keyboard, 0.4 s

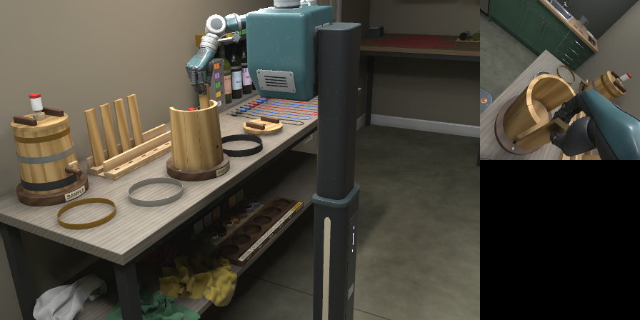R -143 414 1689, -2 100 1, -55 0 -83, 7, tips 15 33 124, 24 54 126, 6 56 125, -10 43 56, -22 42 51. Base. Camera 676, -2 37 93, 100 4 0

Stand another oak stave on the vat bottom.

> d4 f18 s4 q2 x7
